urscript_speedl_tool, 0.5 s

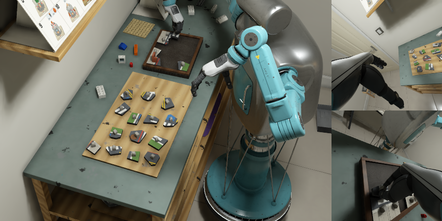R 81 1438 1950, -2 100 3, 48 4 -88, 4, tips 15 33 124, 16 60 125, 7 44 72. L 168 1034 1102, 0 100 0, 98 0 21, 96, tips 15 12 123, 21 -106 124, 4 -106 125. Base. Camera 1509, 1 72 70, 100 -2 0

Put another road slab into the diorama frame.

speedl(in_tool([-0.002, 0.000, 0.030, 0.00, 0.00, 0.00]), a=5) # right
rq_move(248) # right
set_thumb([0.000, 0.000, 0.000]) # right
set_index([0.000, 0.000, 0.000]) # right
set_middle([0.000, 0.000, 0.000]) # right
speedl(in_tool([0.000, 0.000, 0.000, 0.00, 0.00, 0.00]), a=5) # left
rq_move(0) # left
set_thumb([0.000, 0.000, 0.000]) # left
set_index([0.000, 0.000, 0.000]) # left
set_middle([0.000, 0.000, 0.000]) # left
set_base([0.000, 0.000, 0.000])
